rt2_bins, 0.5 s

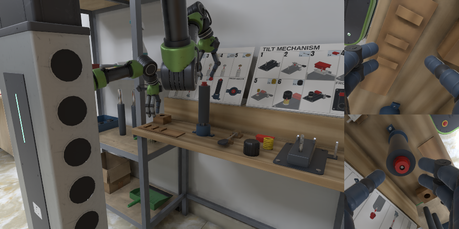R 493 -80 273, -5 3 -100, -87 48 6, 41, tips 0 -29 145, 12 29 147, -12 28 147. L 420 156 85, 0 -1 -100, 93 36 0, 57, tips 0 38 145, 12 -36 146, -12 -37 146. Base. Camera -339 -568 337, 75 61 -24, 63 -78 -1

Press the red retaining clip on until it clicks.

0 99 80 152 123 120 129 166 128 127 129 128 128 128 128 128 128 128 128 128 128 128 128 140 128 128 128 128 128 128 128 128 128 128 128 128
